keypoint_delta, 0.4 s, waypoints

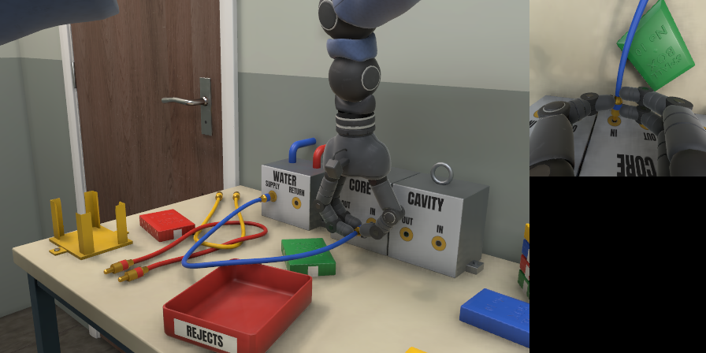R 156 318 807, 9 99 9, -77 1 64, 5, tips 0 -16 158, 15 11 161, -15 13 160. Camera 362, 0 26 97, 100 0 0

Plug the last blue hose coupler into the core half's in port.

R511499511495500503503500497t500520487i500482489m500482490
